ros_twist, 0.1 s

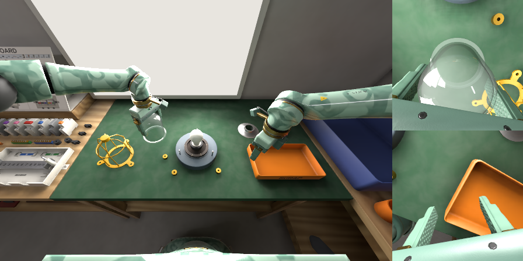R 429 -240 102, 1 -1 -100, 65 -76 2, 68. L 562 196 103, -1 0 -100, -87 50 1, 92. Base. Head 0 49. Camera 162 0 527, 66 0 -75, 0 -100 0

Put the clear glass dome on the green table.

right_twist: {linear: {x: 0.000, y: 0.000, z: 0.000}, angular: {x: 0.00, y: 0.00, z: 0.00}}
right_gripper: {position: 0.068}
left_twist: {linear: {x: 0.005, y: 0.012, z: -0.117}, angular: {x: 0.00, y: 0.00, z: 0.00}}
left_gripper: {position: 0.086}
cmd_vel: {linear: {x: 0.000, y: 0.000}, angular: {z: 0.00}}
head: {pan: 0.00, tilt: 0.00}
